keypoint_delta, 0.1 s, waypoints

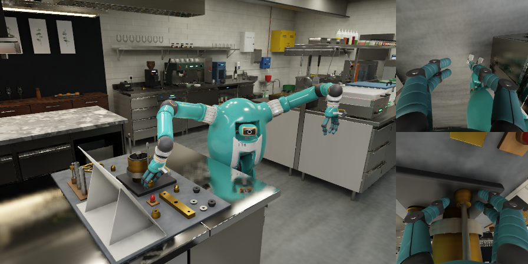R -225 602 1126, -36 90 23, -56 -1 -83, 49, tips 0 -32 145, 12 37 147, -12 31 146. L 747 440 1426, 0 100 1, -86 0 -52, 40, tips 0 29 145, 12 -28 146, -12 -28 146. Base. Camera 658, 0 30 95, 100 0 0

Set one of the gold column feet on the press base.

R509482496497499498502499505t500499500i500497500m500501499 L499500499506500504498499499t500500500i500500500m500500500 B500500500
